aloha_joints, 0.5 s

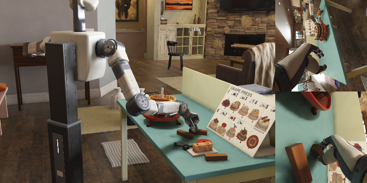R joints -18 34 20 87 37 -35 -42, 416 -587 25, 12 -48 -87, 97 25 0, 23, tips 15 28 124, 24 66 125, 6 65 125, -10 40 64, -21 39 58. L joints 40 79 -53 119 112 -40 -100, 473 243 281, 60 -18 -78, 26 96 -2, 32, tips 15 -23 125, 23 -70 125, 7 -71 126, -10 -40 66, -22 -39 60. Torso joints 817. Base. Camera -1220 -1177 714, 82 51 -25, 53 -85 0
[0.702, 1.374, -0.933, 2.071, 1.956, -0.696, -1.738, 0.33, 0.015, -0.023, 0.125, 0.023, -0.070, 0.125, 0.007, -0.071, 0.126, -0.010, -0.040, 0.066, -0.022, -0.039, 0.060, -0.319, 0.598, 0.342, 1.513, 0.644, -0.603, -0.734, 0.24, 0.015, 0.028, 0.124, 0.024, 0.066, 0.125, 0.006, 0.065, 0.125, -0.010, 0.040, 0.064, -0.021, 0.039, 0.058, 0.817, 0.000, 0.000, 0.000]

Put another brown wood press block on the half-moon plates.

[0.698, 1.374, -0.934, 2.068, 1.959, -0.694, -1.745, 0.33, 0.014, -0.023, 0.125, 0.024, -0.070, 0.125, 0.007, -0.070, 0.126, -0.010, -0.040, 0.066, -0.021, -0.039, 0.060, -0.315, 0.558, 0.388, 1.689, 0.543, -0.767, -0.653, 0.08, 0.017, 0.050, 0.117, 0.023, 0.055, 0.122, 0.006, 0.054, 0.121, -0.010, 0.040, 0.059, -0.020, 0.040, 0.054, 0.818, 0.000, 0.000, 0.000]
